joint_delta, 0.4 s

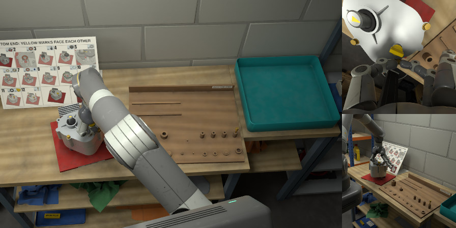R joints -45 46 -26 83 5 66 56, 623 293 166, 0 0 -100, 49 -87 0, 4, tips 0 -16 157, 30 114 166, 0 12 160, -30 115 165. Torso joints 866. Base. Camera -160 240 1441, 52 -15 -84, -21 -98 4

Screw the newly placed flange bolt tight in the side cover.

R454517429505558513748496t500505497i500496503m500491496r500495503 B500500500
